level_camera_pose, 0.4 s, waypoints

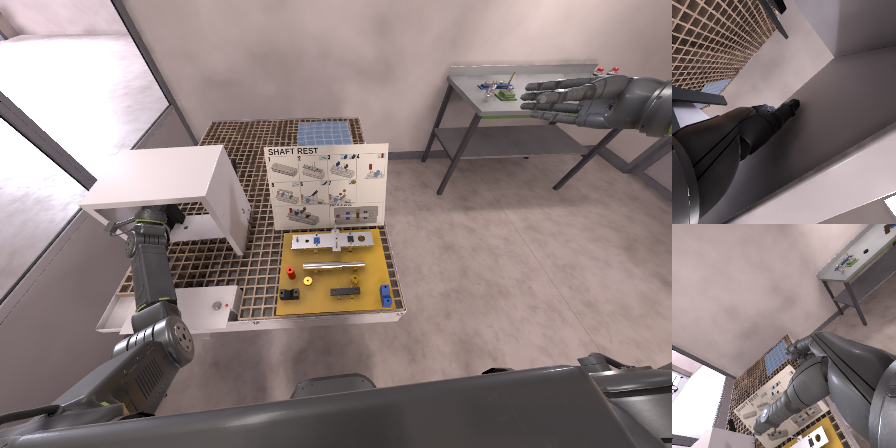R 302 144 359, -89 21 40, 44 24 87, 81, tips 13 -10 103, 18 89 104, 3 90 105, -11 90 102, -24 88 86. L -490 368 471, 1 -90 44, -3 -44 -90, 28, tips 61 -72 73, 26 -109 92, 5 -116 97, -18 -109 93, -39 -94 79. Base. Camera 1599, 0 79 61, 100 0 0
R576536340411521540544524587081t500500500i500500500m500500500r500500500l500500500 L378592368501410544497456410028t500500500i500500500m500500500r500500500l500500500 B500500500

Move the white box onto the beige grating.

R576536339411521540544524587081 L379603360507410543503457410043t498500502i502486486m500484484r498484484l498490489
